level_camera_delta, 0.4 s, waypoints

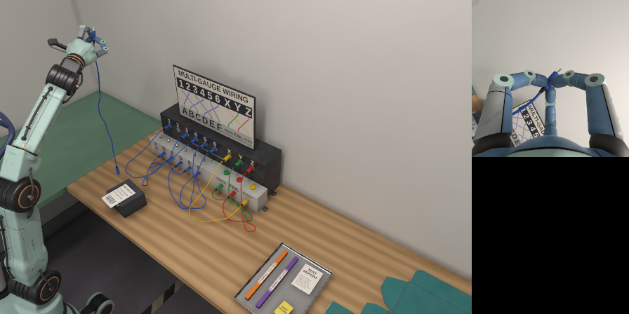R -497 519 1259, 12 -12 99, 85 -50 -16, 10, tips 0 -14 132, 10 5 131, -12 7 132. Base. Camera 1186, -2 65 76, 100 3 0

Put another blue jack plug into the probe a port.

R460500550505493500490t500509494i501501501m507491492 B500500500
